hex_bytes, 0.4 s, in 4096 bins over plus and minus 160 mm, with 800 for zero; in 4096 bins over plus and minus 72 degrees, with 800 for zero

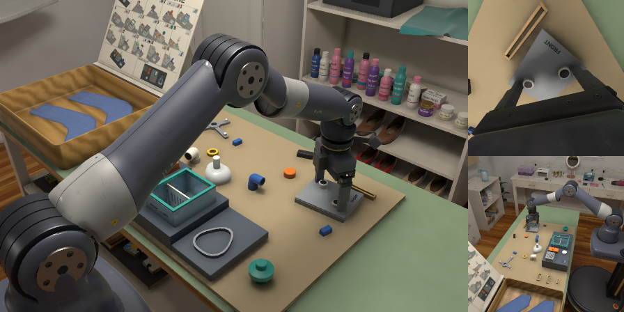R 214 675 855, 0 100 0, 29 0 -96, 104. Base. Camera 716, -1 56 83, 100 2 0

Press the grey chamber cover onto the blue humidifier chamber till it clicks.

80180480A8008008003DC800800800
